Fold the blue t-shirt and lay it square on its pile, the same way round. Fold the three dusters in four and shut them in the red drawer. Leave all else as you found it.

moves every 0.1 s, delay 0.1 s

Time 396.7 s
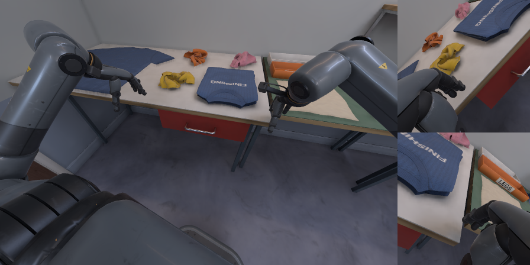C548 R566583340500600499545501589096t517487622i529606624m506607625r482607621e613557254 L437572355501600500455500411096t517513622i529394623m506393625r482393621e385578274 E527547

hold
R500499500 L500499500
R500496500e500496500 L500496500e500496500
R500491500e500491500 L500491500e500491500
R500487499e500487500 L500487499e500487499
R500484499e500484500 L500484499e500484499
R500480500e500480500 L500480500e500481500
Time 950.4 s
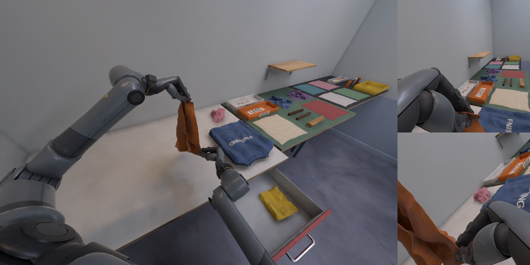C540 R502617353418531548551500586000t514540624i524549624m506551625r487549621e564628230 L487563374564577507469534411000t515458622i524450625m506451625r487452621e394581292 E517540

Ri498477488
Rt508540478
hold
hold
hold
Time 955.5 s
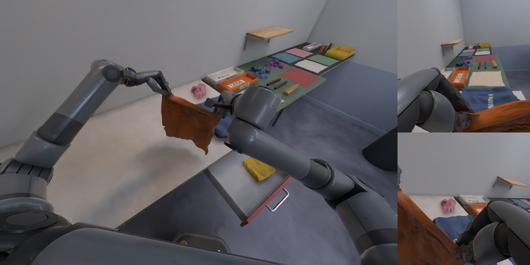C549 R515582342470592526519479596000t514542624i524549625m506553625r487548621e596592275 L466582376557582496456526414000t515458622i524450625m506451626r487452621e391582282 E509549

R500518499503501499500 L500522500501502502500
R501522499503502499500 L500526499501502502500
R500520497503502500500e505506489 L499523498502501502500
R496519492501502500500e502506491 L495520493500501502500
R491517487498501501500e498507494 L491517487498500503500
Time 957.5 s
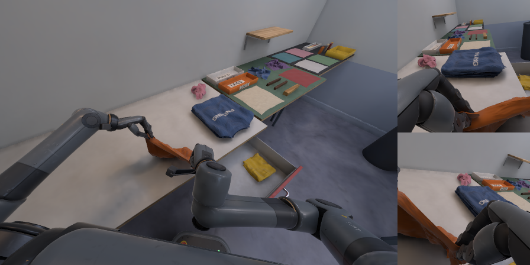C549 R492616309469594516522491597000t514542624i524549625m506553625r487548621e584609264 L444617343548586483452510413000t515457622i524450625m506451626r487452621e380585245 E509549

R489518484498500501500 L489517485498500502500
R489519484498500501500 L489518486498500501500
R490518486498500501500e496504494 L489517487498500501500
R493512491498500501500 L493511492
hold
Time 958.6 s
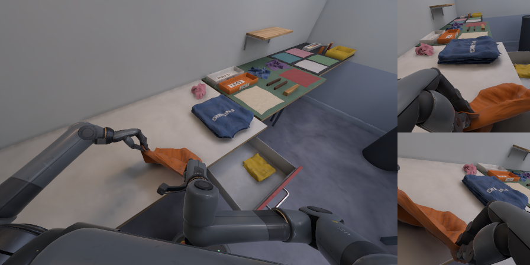C549 R487625302468594513522494597000t514542624i524549625m506553625r487548621e582612261 L439626335546586480452506413000t515457622i524450625m506451626r487452621e380586238 E509549

R513470519504502498500 L514470521503509498500
R513471519505502498500e502491515 L514471521504509498500
R513471517505501497500e503489515 L513471520504509498500
R513471517505501497500e502490513 L513471519503508498500
R513472517504502498500e501490512 L512472519503508498500
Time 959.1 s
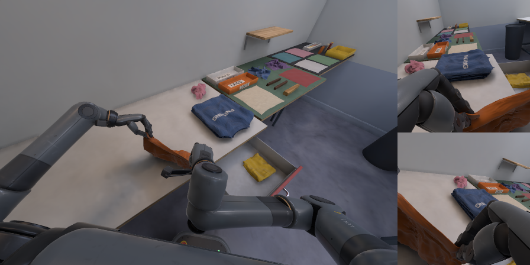C549 R494611312473594521524485596000t514542624i524549625m506553625r487548621e582608268 L446613345546586478440512421000t515457622i524450625m506450626r487452621e381586253 E509549

R513473517 L512474519502508498500
R513474517502501499500 L513474519502508499500
R513474517502501498500 L513474519502507499500
R513475517502502498500 L512475518502507498500
R512475517502502498500 L512476518502508498500
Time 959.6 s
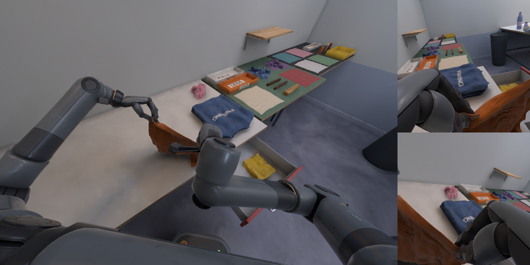C549 R501596321477594526526480594000t514542624i524549625m506553625r487548621e582603274 L453599355545585474429517431000t515457622i524450625m506450626r487452621e385583270 E509549

R512476517502502498500 L511477518502508498500
R511478516502501499500e503489510 L511479517502507499500
R507487509 L507486511502504499500
R503495503
hold
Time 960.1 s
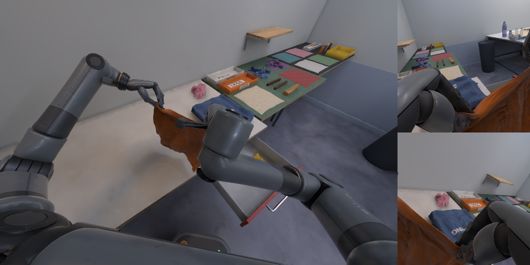C549 R506585330480593530528476593000t514542624i524549625m506553625r487548621e582598279 L459588363545585471422521441000t515457622i524450625m506450626r487452621e391581283 E509549

hold
hold
hold
hold
hold
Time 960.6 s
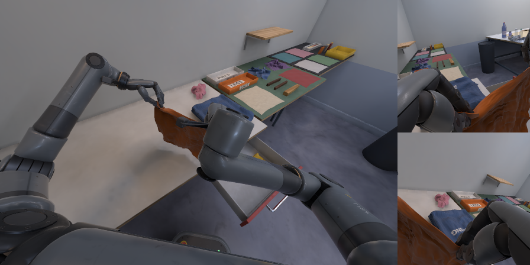C549 R506585330480593530528476593000t514542624i524549625m506553625r487548621e582598279 L459588363545585471422521441000t515457622i524450625m506450626r487452621e391581284 E509549

R500500499
hold
hold
hold
hold
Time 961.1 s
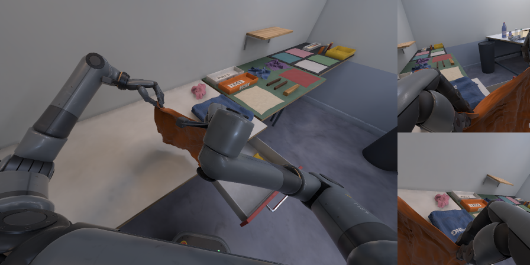C549 R506585330480593530528476593000t514542624i524549625m506553625r487548621e582598279 L459588363545585471422521441000t515457622i524450625m506450626r487452621e391581284 E509549

hold
hold
hold
hold
hold
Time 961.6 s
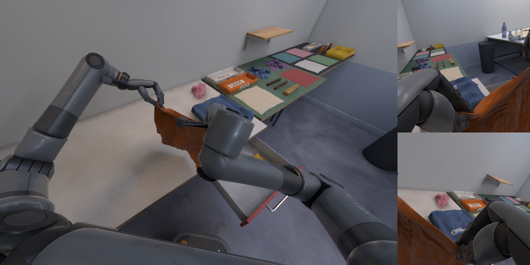C549 R506585330480593530528476593000t514542624i524549625m506553625r487548621e582598279 L459588363545585471422521441000t515457622i524450625m506450626r487452621e391581284 E509549

hold
hold
hold
hold
hold
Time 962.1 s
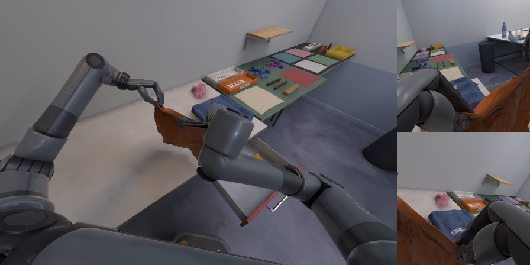C549 R506585330480593530528476593000t514542624i524549625m506553625r487548621e582598279 L459588363545585471422521441000t515457622i524450625m506450626r487452621e391581284 E509549

hold
hold
hold
hold
hold
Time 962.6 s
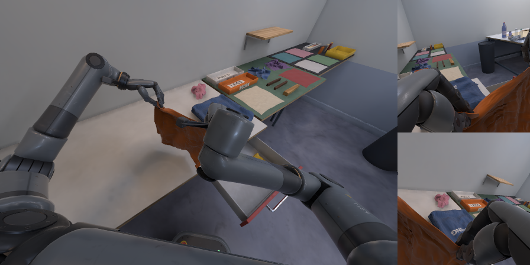C549 R506585330480593530528476593000t514542624i524549625m506553625r487548621e582598279 L459588363545585471422521441000t515457622i524450625m506450626r487452621e391581284 E509549

hold
hold
hold
hold
hold
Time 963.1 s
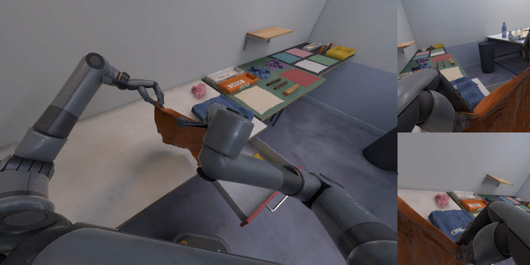C549 R506585330480593530528476593000t514542624i524549625m506553625r487548621e582598279 L459588363545585471422521441000t515457622i524450625m506450626r487452621e391581284 E509549

hold
hold
hold
B498500500
B489500500
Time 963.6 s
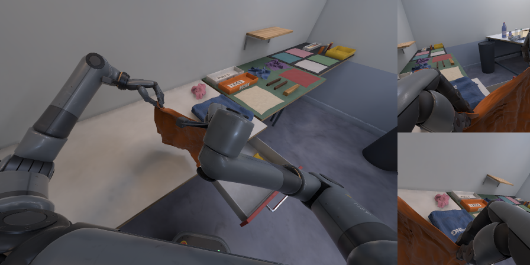C549 R506585330480593530528476593000t514542624i524549625m506553625r487548621e582598279 L459588363545585471422521441000t515457622i524450625m506450626r487452621e391581284 E509549

B474500500
B462500500
B459500500
B466500500
L499500502500500501500 B481500500
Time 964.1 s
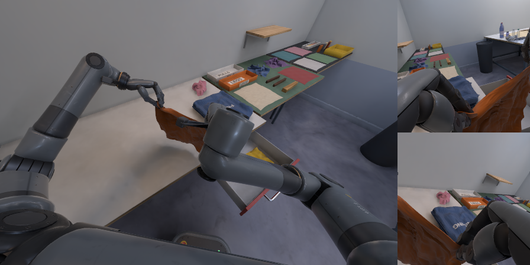C549 R506585330480593530528476593000t514542624i524549625m506553625r487548621e583598280 L459588363545585471422521441000t515457622i524450625m506450626r487452621e392581284 E509549

hold
hold
hold
L499498498
R500498494501500500500
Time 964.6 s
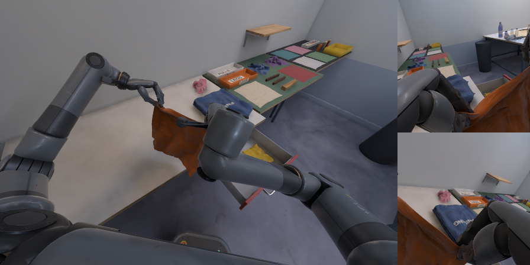C549 R506585329480594529528477593000t514542624i524549625m506553625r487548621e582598277 L459589362544585471422520441000t515457622i524450625m506450626r487452621e391581282 E509549

hold
hold
hold
hold
R500499498 L500499498
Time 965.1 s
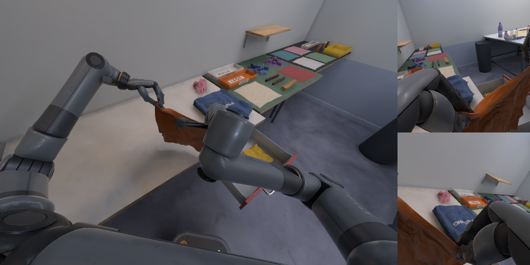C549 R506585330480593530528476593000t514542624i524549625m506553625r487548621e582598279 L459588363544585471422521441000t515457622i524450625m506450626r487452621e391581283 E509549

hold
hold
R500501501
hold
hold
